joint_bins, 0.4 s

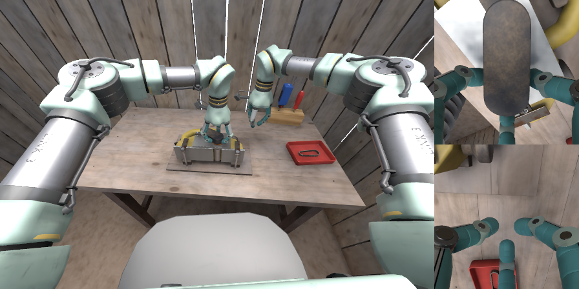R joints 105 25 -110 66 -102 102 -139, 608 -194 158, -4 2 -100, 82 -58 -4, 20, tips 0 -18 147, 15 9 147, -15 9 147. L joints 103 6 -100 78 -107 102 30, 524 -27 154, -1 1 -100, 99 -15 -1, 43, tips 0 30 146, 26 -14 145, -25 -14 145. Torso joints 331. Base. Head -3 46. Camera 108 -5 547, 69 -3 -72, -5 -100 0

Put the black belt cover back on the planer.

128 127 128 126 128 128 127 36 128 128 128 128 128 128 128 128 128 126 128 127 127 127 126 128 49 128 128 128 128 128 128 128 128 128 128 128 128 128 128 128
